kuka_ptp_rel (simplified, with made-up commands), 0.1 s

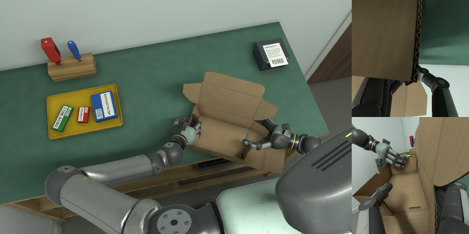R joints -14 48 -30 99 -15 32 115, 416 -133 894, 51 85 -10, 85 -52 -7, 87, tips 0 -50 147, 23 62 149, 0 55 148, -23 60 149. L joints 56 50 -114 113 21 -34 -24, 507 80 891, 67 -47 -57, 56 83 -3, 9, tips 0 15 145, 23 -19 146, 0 -12 147, -23 -4 145. Torso joints 845. Base. Camera 48 245 2004, 40 -9 -91, -22 -98 0

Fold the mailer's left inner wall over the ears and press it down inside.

R: GRIP(73.1)
R: SET_thumb({thumb_x 0.0, thumb_y 1.6, thumb_z 0.1})
R: SET_index({index_x 0.0, index_y -1.4, index_z 0.3})
R: SET_middle({middle_x 0.0, middle_y -1.6, middle_z 0.2})
R: SET_ring({ring_x 0.0, ring_y -1.4, ring_z -0.1})
L: GRIP(0.0)
L: SET_middle({middle_x 0.0, middle_y 1.0, middle_z 0.0})
